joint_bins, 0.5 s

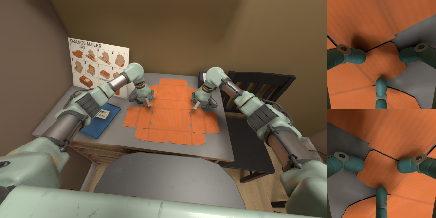R joints 61 21 -62 60 98 -103 -25, 607 -154 6, 0 16 -99, 0 99 16, 49, tips 0 -34 134, 27 16 132, -27 16 132. L joints 61 21 -62 60 98 -103 -25, 607 152 6, 0 -16 -99, 0 99 -16, 50, tips 0 35 133, 28 -16 133, -27 -16 133. Torso joints 406. Base. Head 5 52. Camera 101 7 614, 61 5 -79, 9 -100 0

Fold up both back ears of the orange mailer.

126 140 149 140 160 133 116 83 128 130 127 128 128 128 128 128 128 127 139 149 138 161 131 115 66 128 126 128 128 128 128 128 128 128 128 128 128 128 128 128
